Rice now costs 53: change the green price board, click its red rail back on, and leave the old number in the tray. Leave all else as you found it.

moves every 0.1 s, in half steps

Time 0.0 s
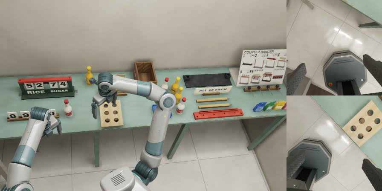C554 R488835458500600500568500573128e568796456 L420843410500600500568500573128e413792326

R500498498 L500498498
R500494498 L500494496
R500484496e496486502 L500484496e498488504
R500470496e498470502 L500470496e498472502
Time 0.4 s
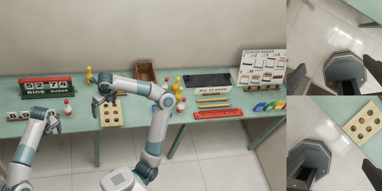C554 R488833458500600500568500573128e568795456 L420842410500600500568500573128e413792326

R502454496e498456502 L502454498e498456504
R502440496e496448500 L502442496e500452504
R502436498e494448500 L502438498e502450506
R500438498e492448500 L500440498e502450506
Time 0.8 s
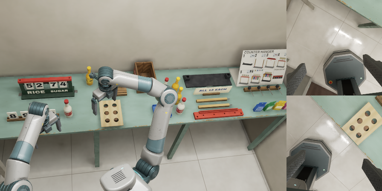C554 R489823458500600500568500573128e568786456 L420832410500600500568500573128e413783326

R500444498e494450500 L500446498e500452504
R500448496e496450500 L500448498e498454504
R500450496e496452502 L500450496e498454502
R500452496e496452502 L500452496e498454502
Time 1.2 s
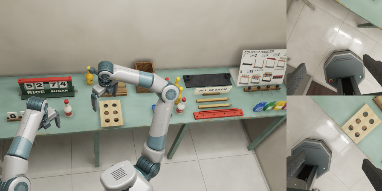C554 R488814458500600500568500573128e568777456 L420822410500600500568500573128e413774327

R500452498e496452502 L500450496e498454502
R500452498e496452502 L500452498e498454504
R500450496e496452502 L500450498e498454504
R500452496e498452502 L500454498e498454504
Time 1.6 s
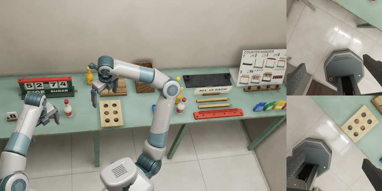C554 R488805458500600500568500573128e568768456 L420814410500600500568500573128e413765326

R502460496e500454504 L500460496e496454502
R502474498e500466506 L500474496e494466502
hold
R500496498
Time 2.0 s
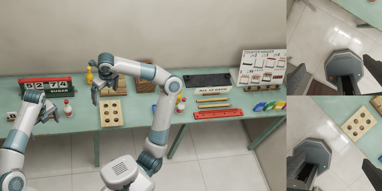C554 R489801458500600500568500573128e568762456 L420810409500600500568500573128e413758326

hold
hold
hold
hold
B502501498
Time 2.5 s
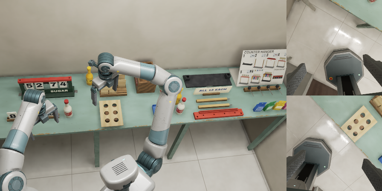C554 R488801458500600500568500573128e568762456 L420810410500600500568500573128e413758326

B506506493
B513512485
B521518476
B528523469
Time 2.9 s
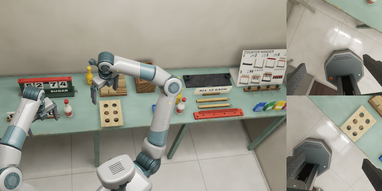C554 R488801460500600500571500570128e566762455 L417809414500600500571500570128e405758331

B533529463
B538533456
B543536451
B547539447
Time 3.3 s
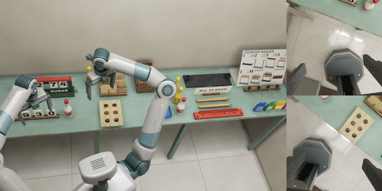C554 R482801465500600500580500560128e560762450 L407810429500600500580500560128e385758349

R500498498 B550541444
B552542441
B553543440
B553543441
